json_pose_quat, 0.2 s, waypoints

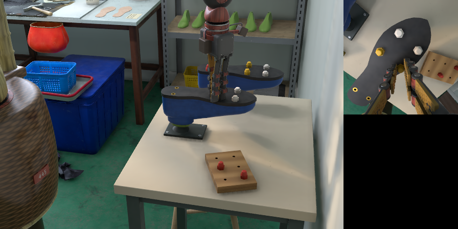R 559 353 155, 0 0 -100, 80 -61 0, 16. Camera 907 -718 697, -36 80 -48, 92 40 -3
{"arm": {"position": [0.559, 0.353, 0.155], "rotation": [0.000, -0.896, -0.444, 0.000], "gripper": 0.016}}

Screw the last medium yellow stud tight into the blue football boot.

{"arm": {"position": [0.559, 0.353, 0.154], "rotation": [0.000, -0.921, -0.389, 0.000], "gripper": 0.000}}
